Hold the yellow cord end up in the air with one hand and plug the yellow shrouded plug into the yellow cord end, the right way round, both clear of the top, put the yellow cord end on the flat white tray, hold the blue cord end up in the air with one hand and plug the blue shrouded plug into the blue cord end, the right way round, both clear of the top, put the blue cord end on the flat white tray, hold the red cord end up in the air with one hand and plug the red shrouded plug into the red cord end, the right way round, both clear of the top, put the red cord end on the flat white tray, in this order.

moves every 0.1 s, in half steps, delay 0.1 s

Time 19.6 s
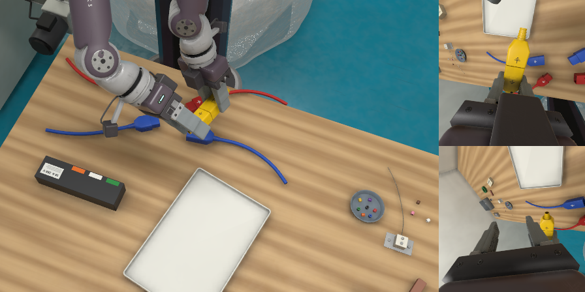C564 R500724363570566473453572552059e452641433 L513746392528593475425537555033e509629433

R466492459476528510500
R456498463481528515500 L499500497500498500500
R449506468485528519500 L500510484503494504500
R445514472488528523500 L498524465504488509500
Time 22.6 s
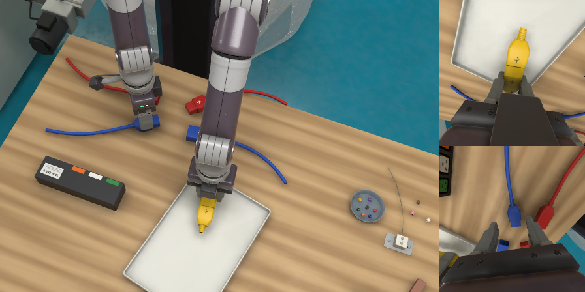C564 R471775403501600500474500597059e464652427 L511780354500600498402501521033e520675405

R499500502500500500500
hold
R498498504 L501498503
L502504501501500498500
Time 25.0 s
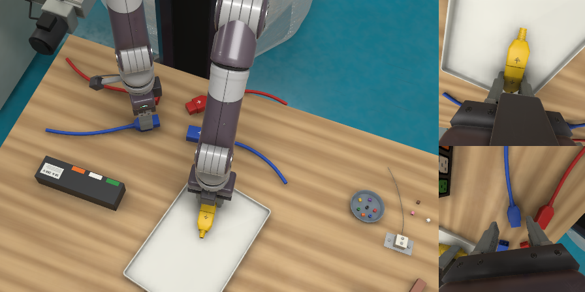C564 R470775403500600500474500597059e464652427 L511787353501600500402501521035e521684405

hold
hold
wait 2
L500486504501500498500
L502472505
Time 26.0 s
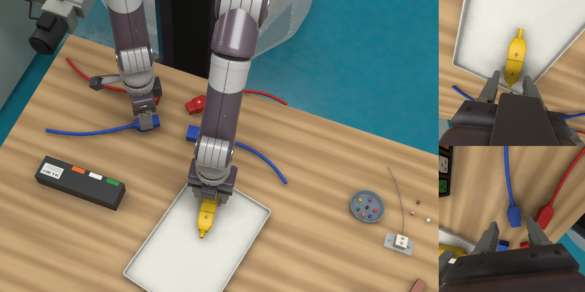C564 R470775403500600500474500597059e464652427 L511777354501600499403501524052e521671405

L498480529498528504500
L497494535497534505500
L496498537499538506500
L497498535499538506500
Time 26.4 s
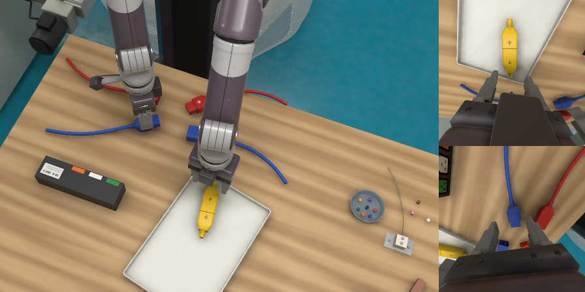C564 R470775403500600500474500597059e464652427 L511773360497600498411499545058e521662407

L498498538496538507500
L498498538496538507500
L499498536499536506500
L497498535499536506500
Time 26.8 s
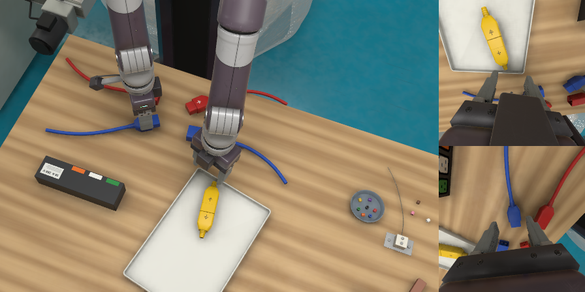C564 R470775403500600500474500597059e464652427 L510773368492600497427496569058e522658408

L496500537496538507500
L498500538496538507500
L498498538499536506500
L498498538499538506500
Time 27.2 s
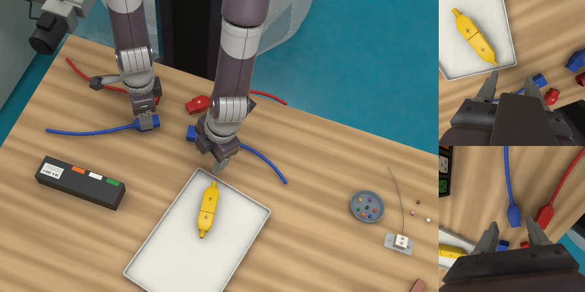C564 R470775403500600500474500597059e464652427 L510774375486599498450495586058e523655410

L498500538496538507500
L496500537496538507500
L498498538496538507500
L498498538496538507500
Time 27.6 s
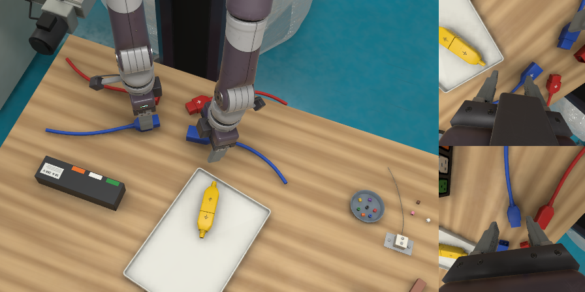C564 R470775403500600500474500597059e464652427 L509774383481598500476496597058e525654412

L498500538499538506500
L498500538499536506500
L498500538496536507500
L497500535496534507500
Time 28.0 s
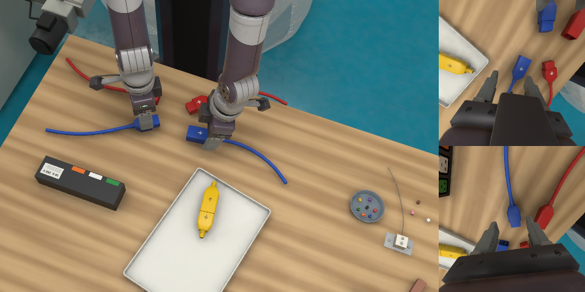C564 R470775403500600500474500597059e464652427 L509774390477597503504497600058e526653415

L497502526498524504500
L499502518499514502500
L500500509499508502500
hold
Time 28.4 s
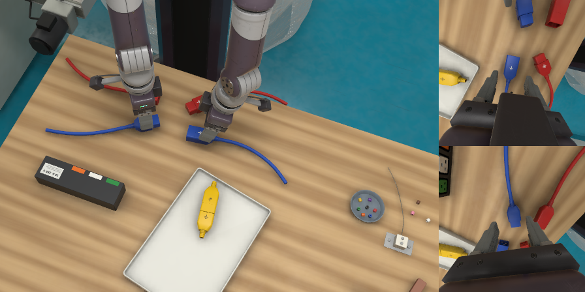C564 R470775403500600500474500597059e464652427 L509775395475597506520500598058e527654416

hold
hold
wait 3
R498506504 L496506503
R499516506 L495516502
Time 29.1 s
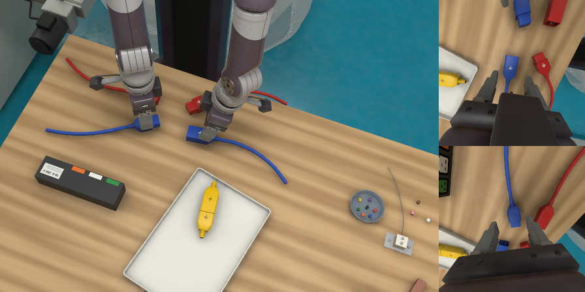C564 R470775403500600500474500597059e464652427 L509775395475597506521500598058e526654416

R498530508500502500500 L494528499
R498540508 L492536498
R497542505497502501500 L494540499
R498540504 L495538502
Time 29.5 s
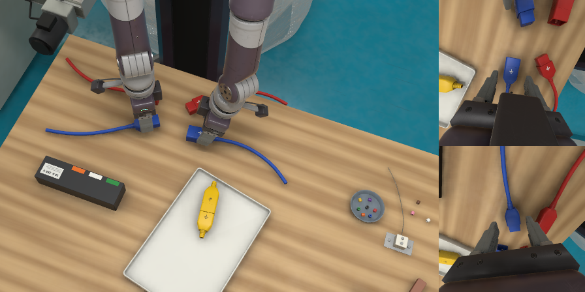C564 R470782404500600500475500597059e465659425 L507782394475597506521499598058e525662414

R500532504 L496528503
R501522503500500500500 L496518503
R499510502 L499508502
R499504502500500500460 L499502502500500500460
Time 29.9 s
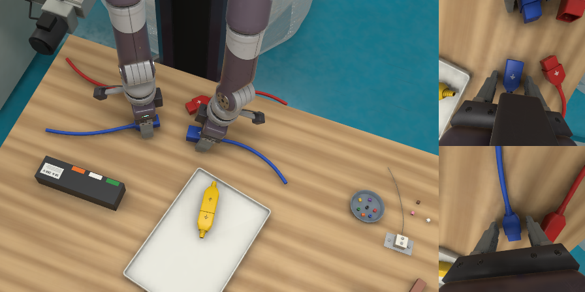C564 R470789404500600500475500597059e465664424 L507788394475597506521499598058e525666414

R499498502498500499460 L499498502500500500460
R499496502498500499460 L498496504500500500460
R499496502500500500500 L499496502500500500490
L499498502500500500490
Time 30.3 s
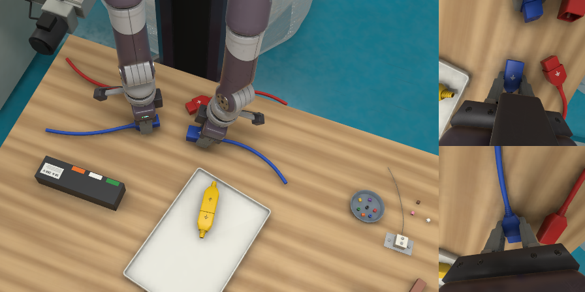C564 R470789404500600500475500597033e465664424 L507788394475597506521499598033e525666413

L501498503500500500490
hold
L499498502
hold
hold
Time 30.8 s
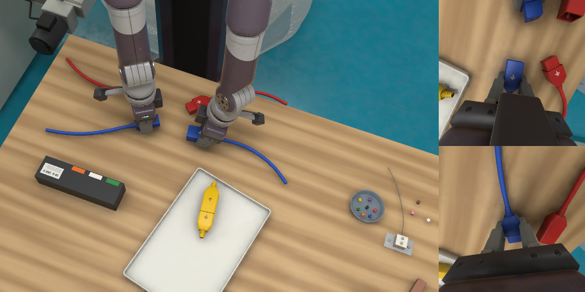C564 R470789404500600500475500597033e465664424 L507788394475597506521499598033e525667413

hold
L499484502
L501468503
L500446504
R499498502e499502502 L500426504e499432506
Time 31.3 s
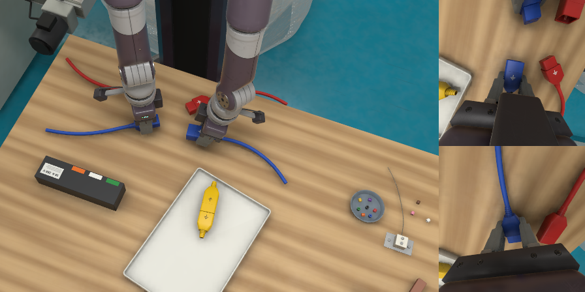C564 R470789404500600500475500597033e465664424 L507784394475597506521499598033e525660415

L502420508501496494500
R499496502 L508422511500492487500
R499486502 L515422515499486481500
R499470502 L522424519496480478500
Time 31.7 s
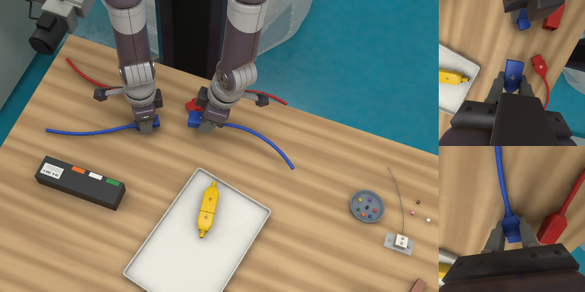C564 R470788404500600500475500597033e465663425 L508767395481598504516499599033e524643419

R498448504 L525426520493474480500
R499428502498500499500 L527428517489472483500
R500426491494498499500 L528440511485474485500
R502438479488494498500 L525454504483474489500
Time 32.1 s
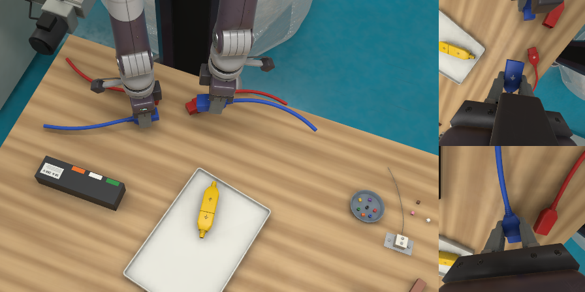C564 R470776404501600498475502597033e464651428 L514751399494600495497505600033e523627427

R502460462479492498500 L521466500484476496500
R503478452471488495500 L517474498483478502500
R508486452470486493500 L515478497481478506500
R509488457471486491500e496500498 L513480498481476510500e523498549
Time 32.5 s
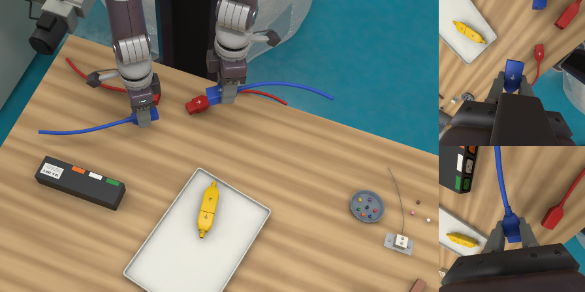C564 R471769395504598482468519593033e462647429 L518744398496598482480517596033e526622434

R508488459469484490500 L512482499482476517500e525496529
R509488462470482488500 L508486498483478523500
R511486463471482487500 L504488497485480528500
R512486465473480483500 L503490499488480530500
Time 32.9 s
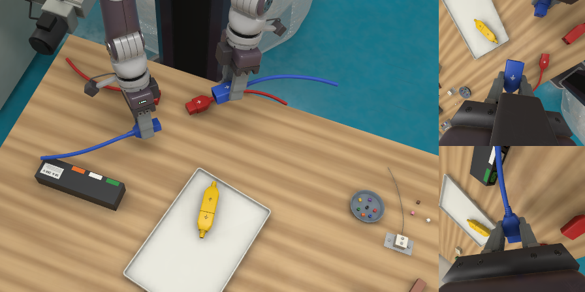C564 R474767386516591462460541582033e460648428 L521741397487594467461525588033e531621437

R514482474474476481500 L500490500492482532500
R515478481475476480500 L499490502492482532500
R517478486477476479500 L498488504494482533500
R517478489478476477500 L497488505497484535500
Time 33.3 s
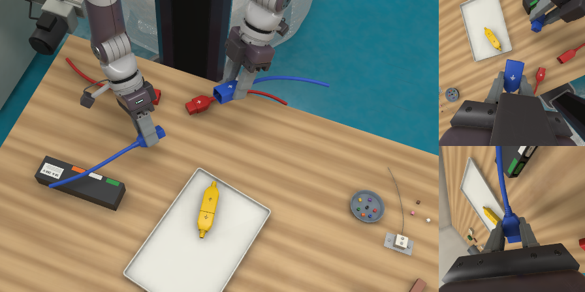C564 R477763380535580451455560566033e453650426 L521739397471586458443520580033e538622434

R518476492478476477500 L495490504499486536500
R519474494481476476500 L495490504501486537500
R519474499482474474500 L493488508503488536500
R519472503482474474500 L493488510506488535500
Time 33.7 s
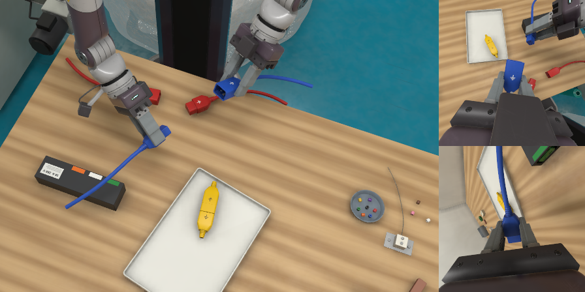C564 R481758378556565448457576548033e447654424 L520737398454576454432502573033e547625431

R519470506482476474500 L493486510508490536500
R519470506483476473500 L492486511508490536500
R520468509484476471500 L492486511511492535500
R521468511484476471500 L489486512513492534500
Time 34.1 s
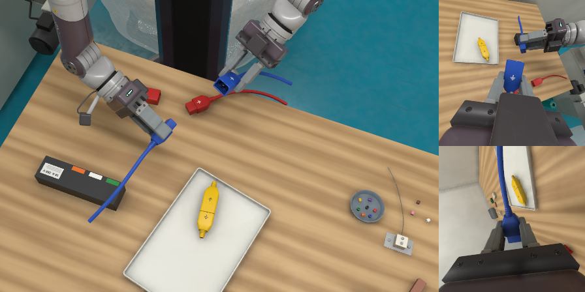C564 R486752378576545453466589531033e441659423 L519734400438564454428479567033e555629428

R523468512484478471500 L488486514515494535500
R523468512484478471500 L489486517516496534500
R524468515482478470500 L489488517519496533500
R524468518481480472500 L489490517520498531500
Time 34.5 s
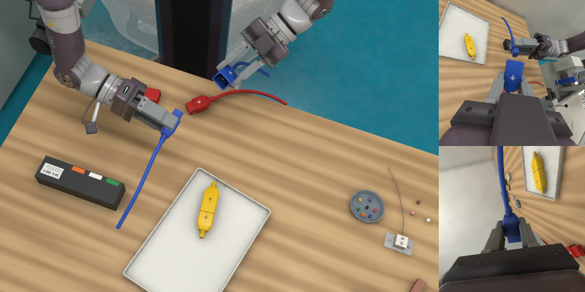C564 R491745380590523463482597515033e439666421 L516732402426552458434454560033e561634426

R524468518481482472500 L487494516522500530500
R526468519479482471500 L486498517524500531500
R528468520478482470500 L487502520525500529500
R531470519477484472500 L489508521526502528500
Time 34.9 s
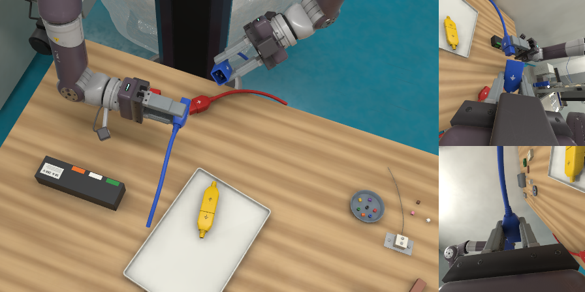C564 R497738384597499475501600500033e441675420 L514731406415540465448430549033e565641423

R534472521476486473500e527556526 L487514520527504526500
R536474522473488474500 L487516520526506523500
R537472524470488475500 L489514517523506517500
R534478521473488479500 L492512514518504512500
